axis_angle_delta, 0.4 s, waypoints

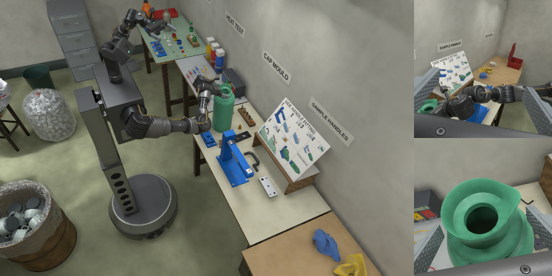R 700 29 342, 82 -4 -57, -5 -100 0, 110. L 407 225 710, 37 -92 -7, -93 -37 -9, 110. Base. Camera -52 -1175 1505, 31 58 -76, 90 -44 3

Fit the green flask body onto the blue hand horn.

right position: 1.3 0.0 -1.0; rotation: 0.48 0.13 0.87 0.2
left position: 0.0 -0.1 -0.1; rotation: -0.68 0.63 0.38 0.8
base: 0.0 0.0 0.0
